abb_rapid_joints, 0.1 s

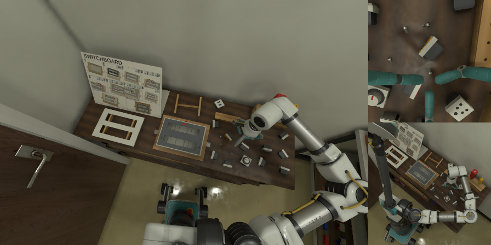R joints 118 66 -94 108 -83 95 -99, 525 -277 39, 0 0 -100, 79 -62 0, 21, tips 0 -17 167, 14 8 168, -15 8 168. Torso joints 156. Base. Camera 273 -3 861, 36 4 -93, 9 -100 -1
MoveAbsJ [117.6,65.5,-93.7,108.3,-83.4,95.2,-98.9], vmax, fine, tool0;
g_MoveTo 20.6;
Set_thumb [0.0,-16.8,167.3];
Set_index [14.3,8.4,167.8];
Set_middle [-14.6,8.0,167.7];
Set_torso [156.3];
Set_base [0.0,0.0,0.0];

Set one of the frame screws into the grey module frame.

MoveAbsJ [117.0,65.7,-94.0,108.5,-84.2,94.8,-98.6], vmax, fine, tool0;
g_MoveTo 20.7;
Set_thumb [0.0,-16.9,168.1];
Set_index [14.5,8.5,168.0];
Set_middle [-14.9,8.0,167.8];
